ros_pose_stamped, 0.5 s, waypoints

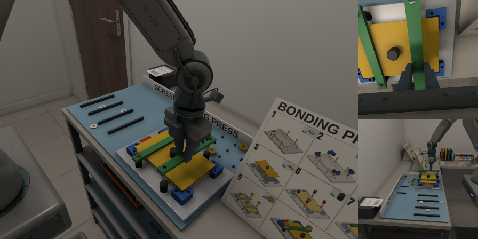R 440 -202 931, 0 0 -100, -5 -100 0, 21. Base. Camera 121 -455 1323, 62 54 -58, 69 -72 7
pose: {position: {x: 0.4401, y: -0.2021, z: 0.9313}, orientation: {x: -1.000, y: 0.024, z: 0.002, w: 0.000}}
gripper: {position: 0.0211}
base: {forward: 0.0000, left: 0.0000, turn_left: 0.000}

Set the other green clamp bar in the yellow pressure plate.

pose: {position: {x: 0.4373, y: -0.2021, z: 0.9213}, orientation: {x: -1.000, y: 0.021, z: 0.001, w: -0.001}}
gripper: {position: 0.0001}
base: {forward: 0.0006, left: 0.0000, turn_left: 0.000}
